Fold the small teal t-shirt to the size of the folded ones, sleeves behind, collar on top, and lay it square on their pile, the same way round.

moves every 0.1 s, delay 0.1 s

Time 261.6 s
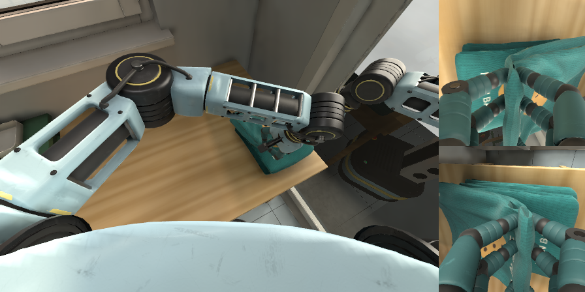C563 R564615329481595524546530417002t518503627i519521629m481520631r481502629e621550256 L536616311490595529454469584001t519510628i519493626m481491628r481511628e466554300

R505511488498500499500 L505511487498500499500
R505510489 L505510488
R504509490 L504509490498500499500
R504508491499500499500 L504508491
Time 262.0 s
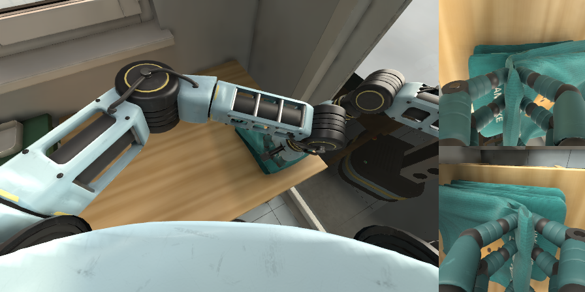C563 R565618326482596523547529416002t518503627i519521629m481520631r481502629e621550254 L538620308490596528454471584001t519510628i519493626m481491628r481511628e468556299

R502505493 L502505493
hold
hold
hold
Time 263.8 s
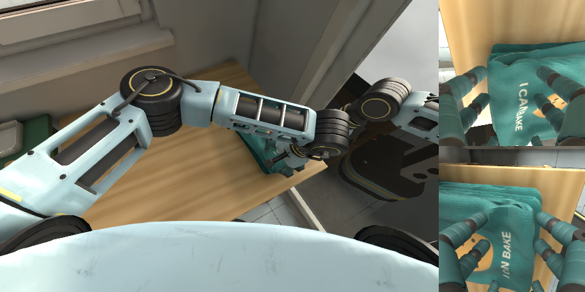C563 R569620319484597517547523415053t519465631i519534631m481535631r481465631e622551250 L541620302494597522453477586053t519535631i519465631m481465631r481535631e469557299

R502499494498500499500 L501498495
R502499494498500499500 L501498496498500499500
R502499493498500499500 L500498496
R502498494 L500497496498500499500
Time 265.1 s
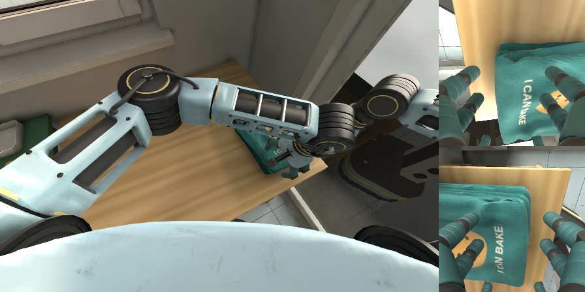C563 R571617316487598514546518413082t519450632i519548632m481548632r481452632e623550248 L542617300496598518453482586082t519550632i519452632m481452632r481548632e468557299

R500476501497503498500r500492499 L494476500497499500500i500492499
R500474500497504498500 L493475500497499500500
R500473501497505498500 L492474500496499500500
R499472501497509498500 L489473500496500499500
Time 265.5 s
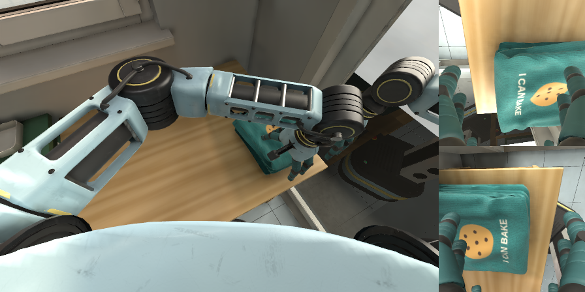C563 R571608317489599511542515411112t519434631i519566631m481566631r481434631e622549250 L540608301497599514452486587111t519566631i519434631m481434631r481566631e466553301

R500472501497512498500 L486473500496500499500
R500472500497515498500 L481473501497500499500
R500472500496517498500e497490508 L476473501497500499500
R501472500496517498500e499492507 L471474501497500500500e474489508
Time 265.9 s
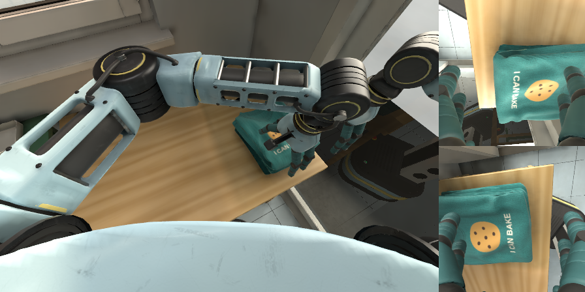C563 R571599317492599509530511405112t519434631i519566631m481566631r481434631e622547252 L536599301498599510452490587111t519566631i519434631m481434631r481566631e460550303

R501472501496518498500e497488509 L466474502497500500500e470482508
R501473501496517498500e497490509 L462475502497500500500e465481508
R501474501497517498500 L459476502496500500500
R501475500497516498500 L456478502496500500500e458489505
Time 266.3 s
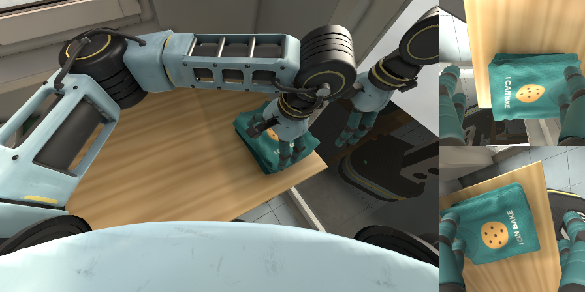C563 R572590318496600506510506401112t519434631i519566631m481566631r481434631e621543255 L525591302499600507452493587111t519566631i519434631m481434631r481566631e448545306

R501477500497516498500 L454479502496500500500e456483502
R502478500497515499500 L454481502e454485500
R502480500497514499500 L454483502497500500500e456490498
R502482500497513499500 L456485501497500500500e459494496
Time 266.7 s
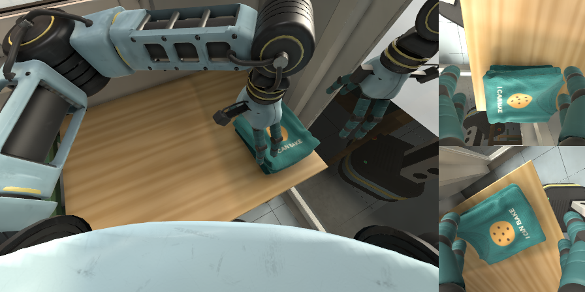C563 R573583318498600504494503400112t519434631i519566631m481566631r481434631e620542256 L512585302500600504452496588111t519566631i519434631m481434631r481566631e437541306

R501484500498511498500 L458487501e462499495
R501487500498510499500 L461489501498500501500e466500494
R501489499498509499500 L466491501498500501500e468494492
R501492499 L476494501
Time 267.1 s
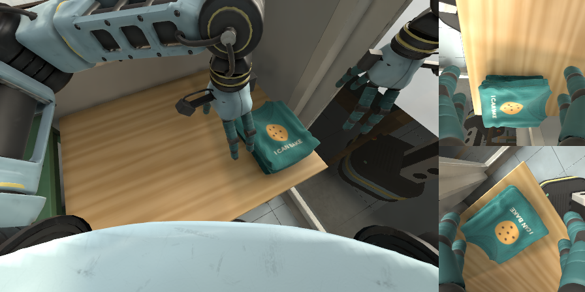C563 R574578318500600501481501402112t519434631i519566631m481566631r481434631e619540258 L499580303501600502452499588111t519566631i519434631m481434631r481566631e424540305

R500495499
hold
hold
hold
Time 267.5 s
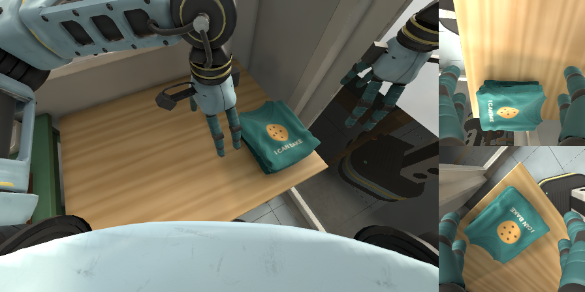C563 R575576318500600500475500403112t519434631i519566631m481566631r481434631e619539259 L493579303500600501452500588111t519566631i519434631m481434631r481566631e418538303

hold
hold
hold
hold
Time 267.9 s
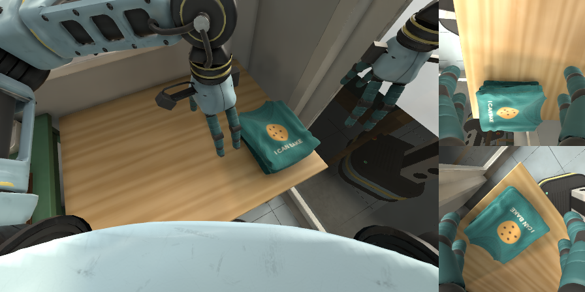C563 R575576318500600500476500403112t519434631i519566631m481566631r481434631e619539259 L493579303500600500452500588111t519566631i519434631m481434631r481566631e418538303

hold
hold
hold
hold
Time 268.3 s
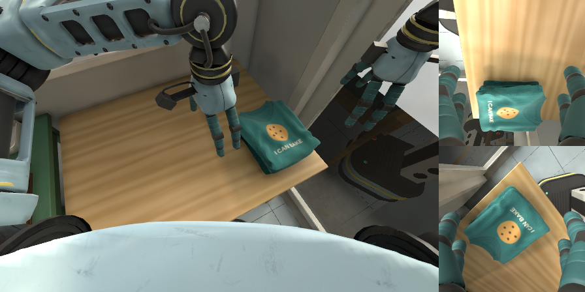C563 R575576318500600500476500403112t519434631i519566631m481566631r481434631e619539259 L493579303500600500452500588111t519566631i519434631m481434631r481566631e418538303

done
